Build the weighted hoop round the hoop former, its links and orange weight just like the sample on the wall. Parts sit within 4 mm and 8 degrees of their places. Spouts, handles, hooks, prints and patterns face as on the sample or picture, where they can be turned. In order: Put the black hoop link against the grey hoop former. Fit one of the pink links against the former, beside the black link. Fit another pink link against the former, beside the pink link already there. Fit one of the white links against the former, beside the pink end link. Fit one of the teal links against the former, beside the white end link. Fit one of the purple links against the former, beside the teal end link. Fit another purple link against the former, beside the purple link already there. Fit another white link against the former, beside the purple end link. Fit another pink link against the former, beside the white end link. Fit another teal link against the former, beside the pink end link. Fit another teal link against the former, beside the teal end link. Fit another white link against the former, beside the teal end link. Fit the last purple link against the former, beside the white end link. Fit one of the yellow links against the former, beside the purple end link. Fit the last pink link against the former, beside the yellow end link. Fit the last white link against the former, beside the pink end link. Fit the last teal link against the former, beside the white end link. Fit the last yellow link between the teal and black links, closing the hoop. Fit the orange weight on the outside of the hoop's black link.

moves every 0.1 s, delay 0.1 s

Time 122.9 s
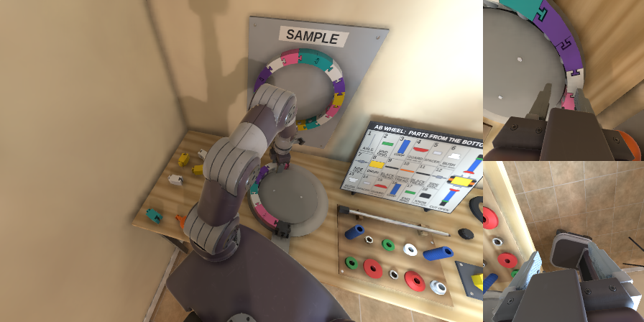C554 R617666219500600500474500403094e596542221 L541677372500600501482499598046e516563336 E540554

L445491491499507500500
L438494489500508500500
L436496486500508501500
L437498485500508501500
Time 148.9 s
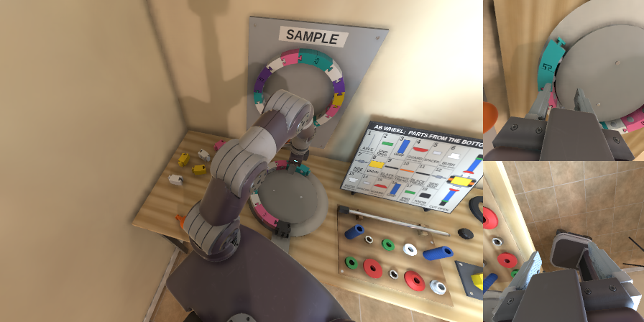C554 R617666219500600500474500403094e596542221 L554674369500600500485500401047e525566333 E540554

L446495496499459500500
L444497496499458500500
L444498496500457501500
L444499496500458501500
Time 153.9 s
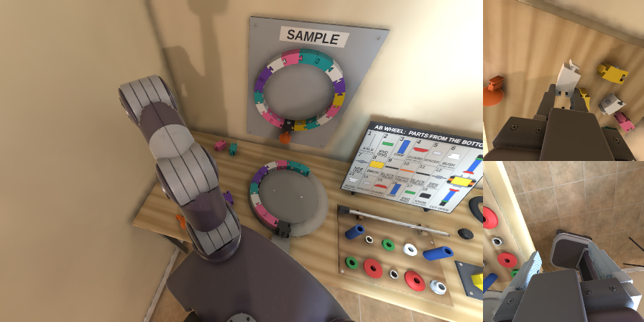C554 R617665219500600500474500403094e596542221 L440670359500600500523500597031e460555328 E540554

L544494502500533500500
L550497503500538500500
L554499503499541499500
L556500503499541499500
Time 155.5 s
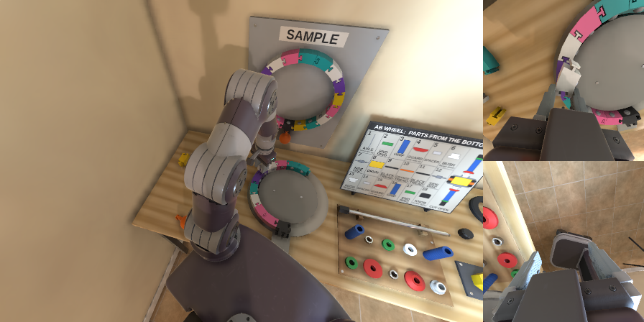C554 R617666219500600500474500403094e596542221 L527669365499600500558501418031e508554330 E540554

L556500503500542499500
L555500503500542499500
L554500503500542499500
L554500503500542499500
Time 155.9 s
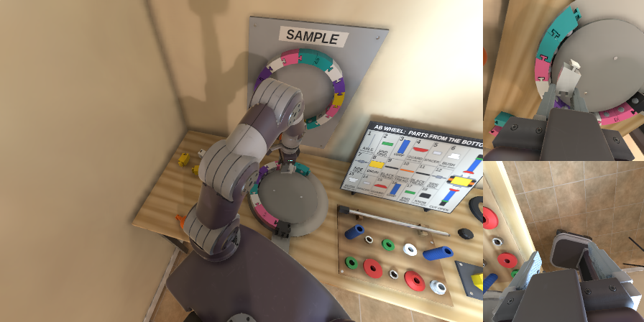C554 R617666219500600500474500403094e596542221 L553669366499600500492500400031e523561330 E540554

L553500503500540499500
L550501503500538499500
L543504502500533499500
L534507501500527499500
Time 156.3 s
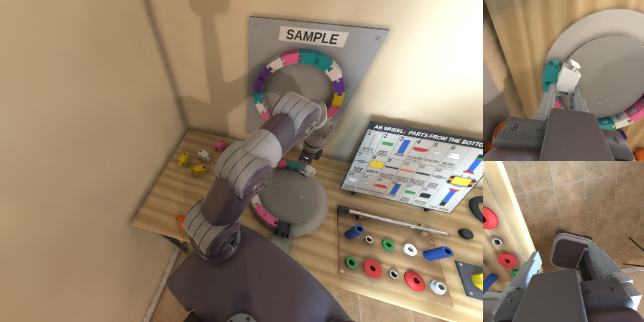C554 R617666219500600500474500403094e596542221 L573670367499600500441499419031e534570330 E540554

L525508501501519499500
L515508501501512499500
L508506501500507499500
hold
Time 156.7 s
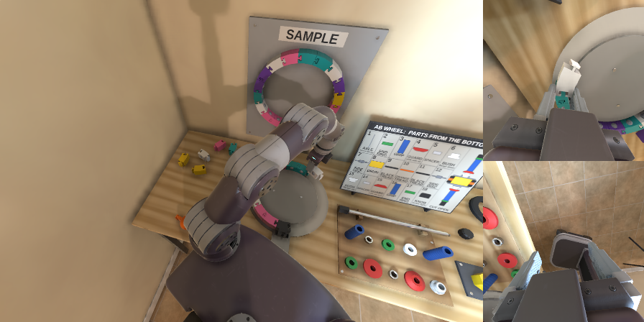C554 R617666219500600500474500403094e595542221 L581673368499600500426500433031e539576331 E540554

hold
hold
L499500500
L498500501
L497501502500499499500
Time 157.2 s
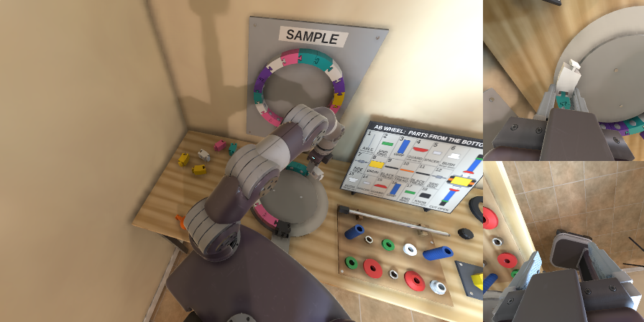C554 R617666219500600500474500403094e596542221 L581673368499600500426500433031e539577331 E540554

L496501502
L496502501
L497502500
L499502500
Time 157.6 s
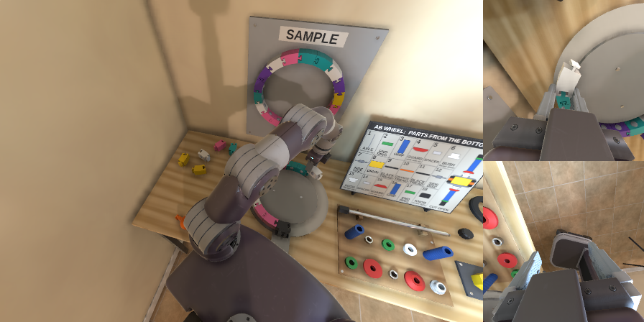C554 R617666219500600500474500403094e596542221 L580674369500600500426500432031e538577332 E540554

L499503500
L499503500
L499502500
hold
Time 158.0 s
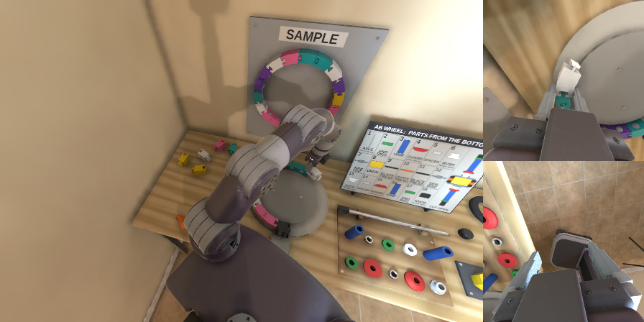C554 R617666219500600500474500403094e596542221 L580676369500600500426500432031e538578332 E540554

hold
L499502500
hold
L499502498
L499502496500501500500
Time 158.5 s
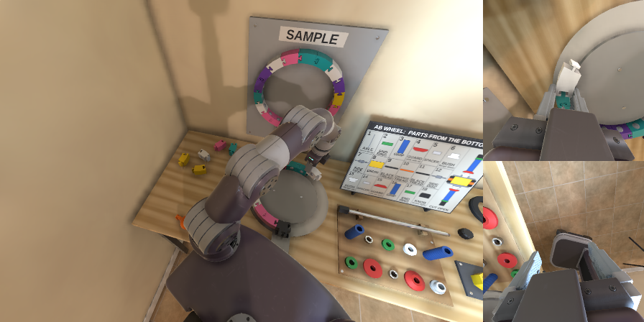C554 R617666219500600500474500403094e596542221 L580676369500600500426500432031e539578332 E540554

L499505496
L498508498
L498513498
L498517499
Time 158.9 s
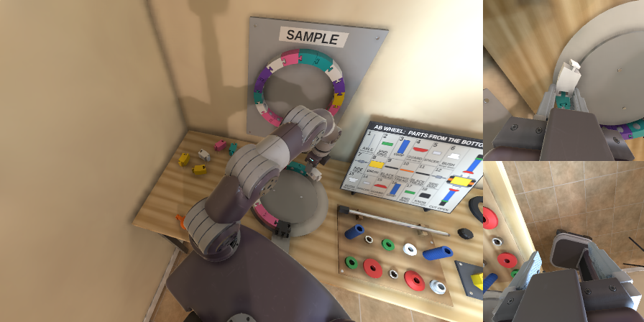C554 R617666220500600500474500403094e596542221 L581677369500600501426501433031e539579332 E540554

hold
L498507499
hold
hold
L499499500500500500500
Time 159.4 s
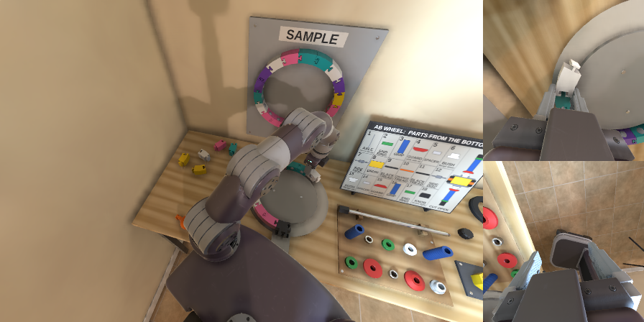C554 R617666220500600500474500403094e596542221 L581680369500600500426501433031e539580333 E540554

hold
hold
hold
L499499500500500500515
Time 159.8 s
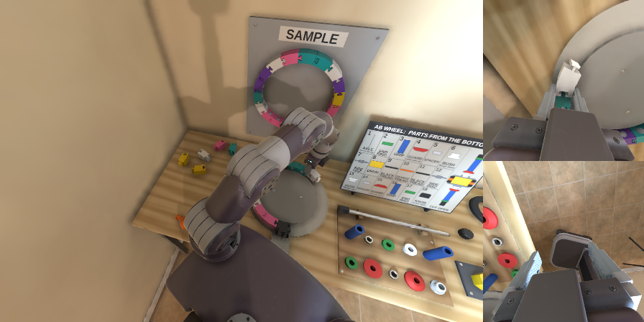C554 R617666219500600500474500403094e596542221 L580679368500600500426500433031e539580332 E540554

hold
hold
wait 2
L499490499
L498478498
